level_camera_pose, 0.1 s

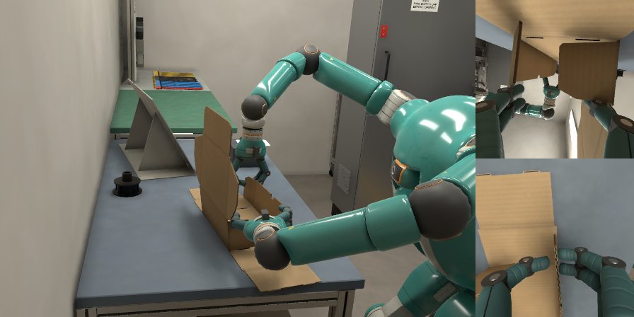R 55 515 1329, -2 100 0, 94 2 35, 10, tips 0 -15 130, 12 12 131, -12 12 131. L 74 473 1034, -6 15 99, -99 9 -7, 91, tips 0 54 146, 12 -54 146, -12 -54 147. Base. Camera 566, 1 31 95, 100 -5 0
R514629582498600500594502535010t500500500i500500500m500500500 L518618509494515599401509493091t500500500i500500500m500500500 B500500500

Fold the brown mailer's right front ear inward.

R513629582498600500594502535004t500504500i500495500m500500499 L518620508494516599401511493092t500501500i500501500
